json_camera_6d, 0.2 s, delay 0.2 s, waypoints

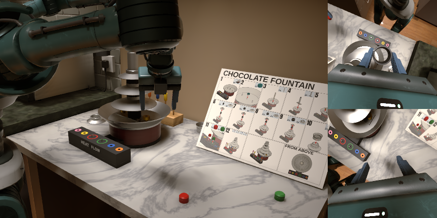R -16 -12 878, -4 73 69, 100 -2 9, 78. L -212 -219 1063, -26 96 -13, -86 -17 48, 49. Base. Camera 487, 1 -95 -32
{"right": {"position": [-0.016, -0.012, 0.878], "rotation": [-0.082, -0.688, 0.721, 0.996, -0.025, 0.090], "gripper": 0.078}, "left": {"position": [-0.212, -0.219, 1.063], "rotation": [-0.433, -0.240, -0.869, -0.862, -0.173, 0.477], "gripper": 0.049}, "base": [0.000, 0.000, 0.000]}

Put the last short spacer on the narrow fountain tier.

{"right": {"position": [-0.015, -0.012, 0.878], "rotation": [-0.082, -0.688, 0.721, 0.996, -0.024, 0.091], "gripper": 0.078}, "left": {"position": [-0.126, -0.252, 1.060], "rotation": [-0.231, -0.214, -0.949, -0.961, -0.100, 0.256], "gripper": 0.039}, "base": [0.000, 0.000, 0.000]}
